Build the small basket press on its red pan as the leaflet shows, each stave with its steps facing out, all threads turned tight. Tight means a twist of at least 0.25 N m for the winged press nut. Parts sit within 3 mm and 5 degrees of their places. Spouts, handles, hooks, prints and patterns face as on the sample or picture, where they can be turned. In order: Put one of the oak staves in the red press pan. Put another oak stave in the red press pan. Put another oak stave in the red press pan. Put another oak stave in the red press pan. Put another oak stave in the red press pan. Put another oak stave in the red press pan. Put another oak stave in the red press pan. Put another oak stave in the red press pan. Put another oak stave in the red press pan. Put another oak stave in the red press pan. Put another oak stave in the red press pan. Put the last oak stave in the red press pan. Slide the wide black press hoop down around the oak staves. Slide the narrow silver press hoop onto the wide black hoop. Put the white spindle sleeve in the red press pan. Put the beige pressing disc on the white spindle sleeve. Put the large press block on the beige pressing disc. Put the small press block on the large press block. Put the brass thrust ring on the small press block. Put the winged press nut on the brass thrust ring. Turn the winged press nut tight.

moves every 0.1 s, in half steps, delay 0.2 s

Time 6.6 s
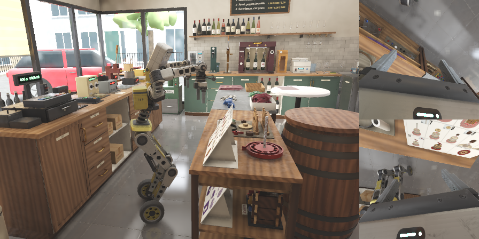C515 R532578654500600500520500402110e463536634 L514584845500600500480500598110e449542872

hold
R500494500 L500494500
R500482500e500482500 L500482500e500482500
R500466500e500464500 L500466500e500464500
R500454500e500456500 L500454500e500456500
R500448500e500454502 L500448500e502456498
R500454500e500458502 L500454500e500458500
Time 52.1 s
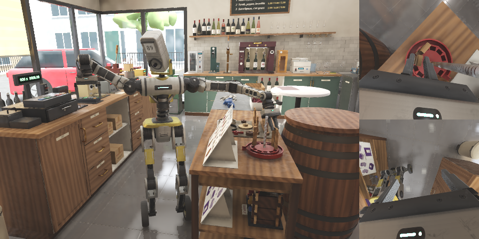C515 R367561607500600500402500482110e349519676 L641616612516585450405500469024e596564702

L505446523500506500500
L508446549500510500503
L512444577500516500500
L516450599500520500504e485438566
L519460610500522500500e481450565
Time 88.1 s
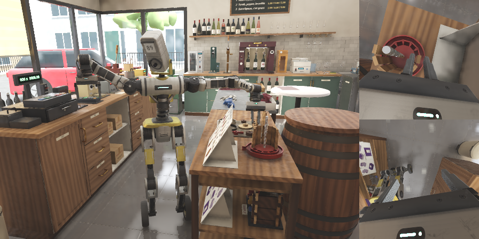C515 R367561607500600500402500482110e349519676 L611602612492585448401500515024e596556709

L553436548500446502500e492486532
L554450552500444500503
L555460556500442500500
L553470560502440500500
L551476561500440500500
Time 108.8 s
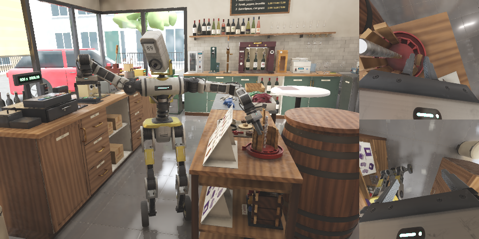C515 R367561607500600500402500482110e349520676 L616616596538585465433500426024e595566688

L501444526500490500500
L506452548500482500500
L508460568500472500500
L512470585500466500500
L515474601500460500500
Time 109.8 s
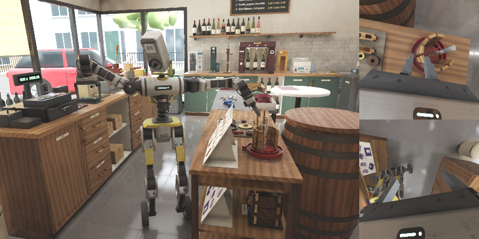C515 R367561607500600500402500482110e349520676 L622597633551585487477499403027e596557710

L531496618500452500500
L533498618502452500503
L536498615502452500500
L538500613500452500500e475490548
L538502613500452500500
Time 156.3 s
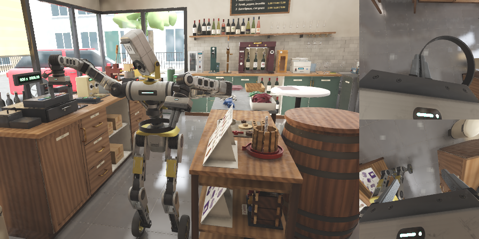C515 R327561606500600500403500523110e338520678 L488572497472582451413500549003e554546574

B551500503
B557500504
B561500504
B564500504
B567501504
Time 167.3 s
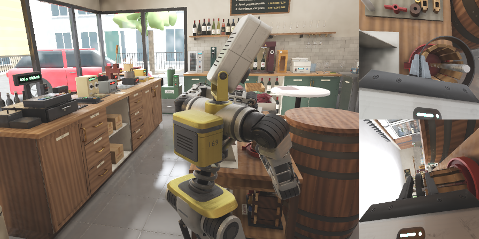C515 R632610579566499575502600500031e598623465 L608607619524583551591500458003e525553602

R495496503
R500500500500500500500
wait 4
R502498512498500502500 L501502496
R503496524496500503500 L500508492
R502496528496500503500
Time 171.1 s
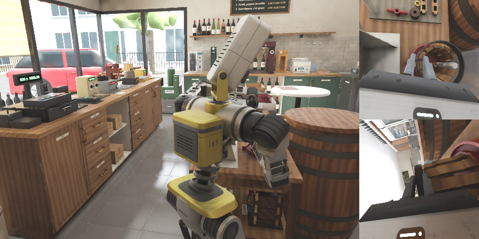C515 R629608590567503574498600497020e593618478 L609601618523583551591500459020e525551602

R500500498504502499500
R500504498506504499500
R498510498506504499500
R498514498506502499500
R500520498
R500526498
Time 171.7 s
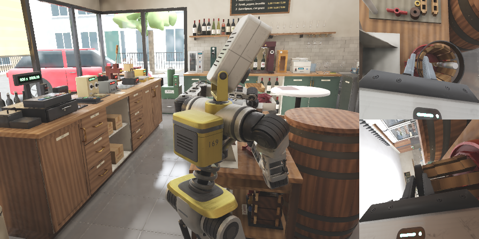C515 R629610589569500573499600500020e592619478 L608601618523583551591500459020e525551602

R500528500
R500526500
R500522500
R500520500
R500516500
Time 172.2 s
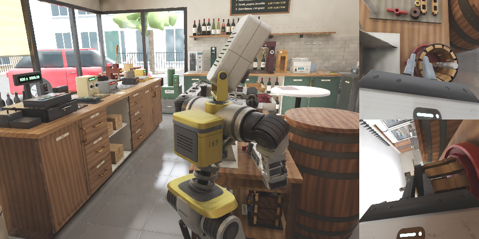C515 R629617589569500573499600501020e591620477 L609601618523583551591500459020e525551602

R498512500
R500510500
R500506500
hold
hold
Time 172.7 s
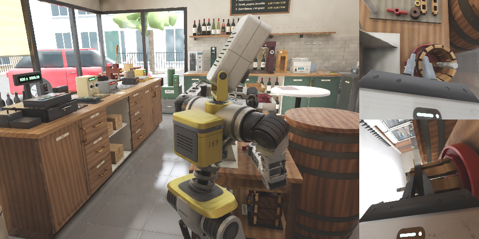C515 R629620589569498573499600503020e590620477 L608601618523583551591500459020e525551602

hold
hold
R500504500
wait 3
R500490500e508498500
R500482500
R498482502
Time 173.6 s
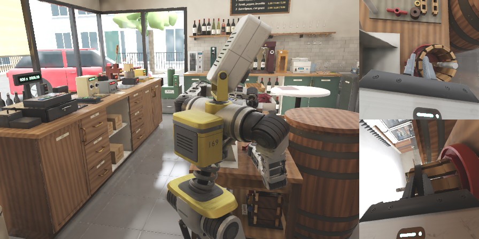C515 R629621589569499573499600502020e590620477 L608601618523583551591500459020e525551602

R499488504
R501500504
R500510502
R500514500
R498512498
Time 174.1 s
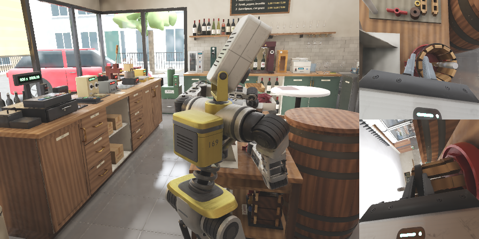C515 R629619590569500573499600501020e591619478 L608601618523583551591500459020e525551602

R500508498
R500502500
hold
hold
hold
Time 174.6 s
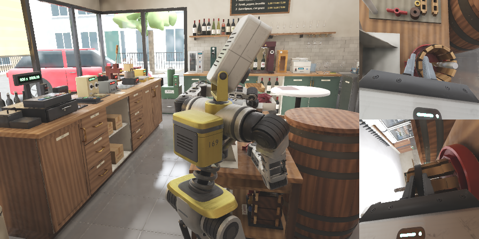C515 R629621590569500573499600501020e591619478 L609601618523583551591500459020e525551602

hold
R500496500
hold
R500496498
hold
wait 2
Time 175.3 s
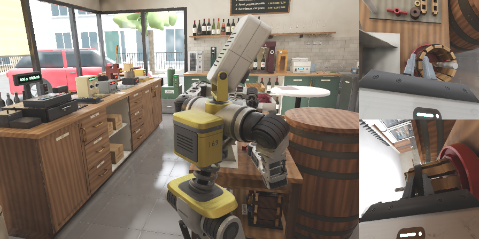C515 R629621590569500573499600501020e591619478 L609601618523583551591500459020e525551602

R500514500
R500530500
R498534500
R500528500
R500524498
R499518496
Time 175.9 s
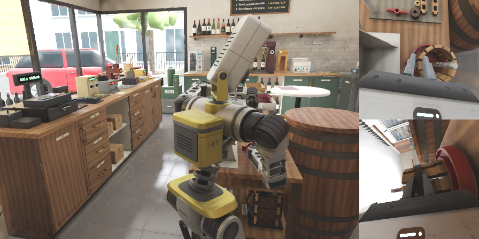C515 R629626590569500573500600501020e590619478 L609601618523583551591500459020e525551602

R500516498
R502514498
R500512500
R500512502
R500510502
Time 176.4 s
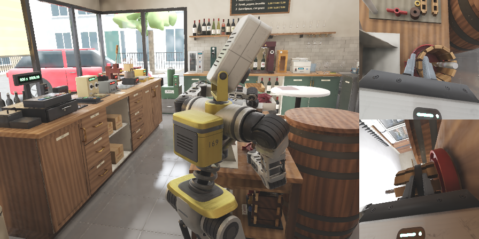C515 R629632589569500573499600501020e590619478 L609601618523583551591500459020e525551602

R500508500
hold
hold
hold
R500498500502500500516
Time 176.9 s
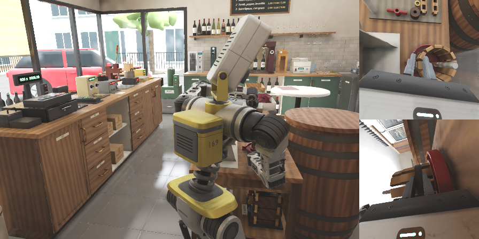C515 R629634590569500573499600501020e589619479 L609601618523583551591500459020e525551602

hold
hold
hold
R500500490 L500492500
R502494469 L500476500
R503478454e513524446 L500454500
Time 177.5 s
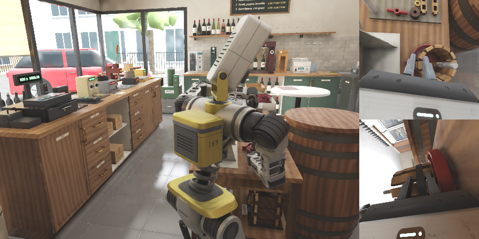C515 R629634590569499573500600502035e589619479 L608601618523583551591500459020e525551602

R502458449e514522442 L500432500
R497432447e511520443 L500422500
R497404447e510516451 L500422500
R496384450e515508464 L500432500
R492376451e520500477 L500452500
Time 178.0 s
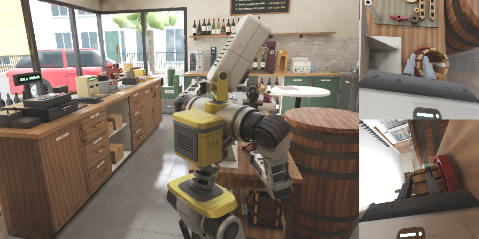C515 R628625578569499573499600501036e592624466 L608587618523583551591500459020e524545601

R492372453e523492493 L500472500
R493372455e526488505
R493378455e524484516 L500498502
R493390457e523482524
R495410464
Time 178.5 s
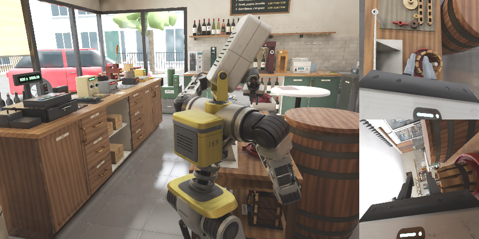C515 R626592565568500573499600501036e597624460 L608576617523583551591500459020e525540600

R496436472
R498462482
hold
R500498500
hold
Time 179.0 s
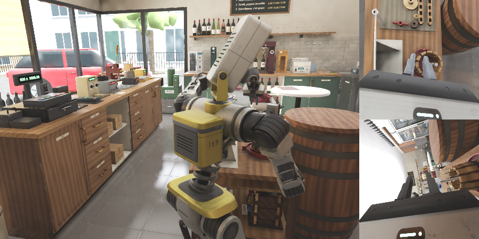C515 R625570556568499573499600501036e602620465 L608576618523583551591500459020e525541600

hold
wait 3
R502502500
hold
hold
hold
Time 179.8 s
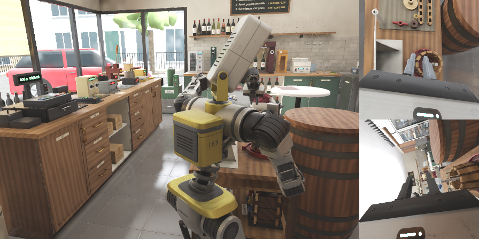C515 R625570556569499573500600502036e602620465 L608576618523583551591500459020e525541600

hold
B498500496
B496500491
B494500485
B492500481
B490500476
L502500498 B488500471
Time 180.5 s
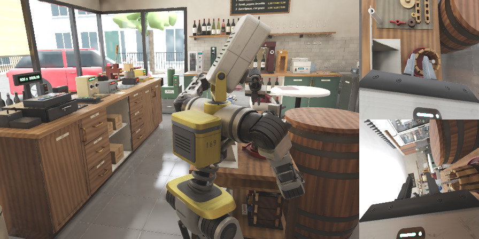C515 R626570551571499570500600502036e601620462 L611576614525583550590500456020e527541599

B487501466
B485501462
R500500500 B483501458
B481501454
B479501450
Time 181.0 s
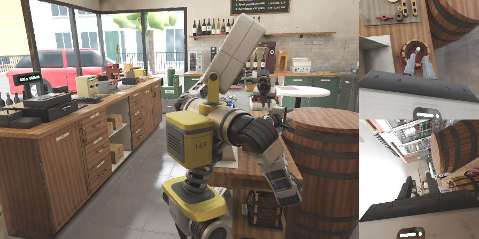C515 R628571534579499561500600502036e592620450 L622576598531583547584500445020e536540594

B478501446
L500498498 B476501442
B475501438
R500500498 B474501435
L500500500 B472502432
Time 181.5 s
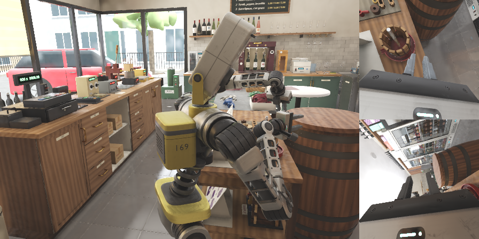C515 R627571506590499544500600502036e575620431 L634576569540583540571500429020e548540584

B471502429
L500500500 B470502426
B469502424
B468503422
R500498500500502500500 L498500500500502498500 B468503420
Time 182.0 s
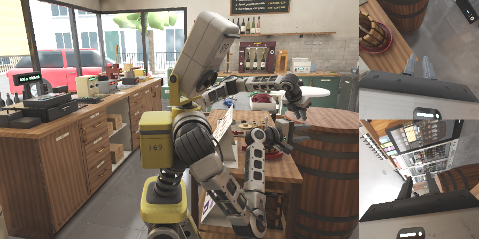C515 R616571470598499518501600502036e548620412 L640576529549583527549500413020e562540567

B467502419
R500500500 L500500500500500500500 B466502417
B466503416
B466503415
B465503415
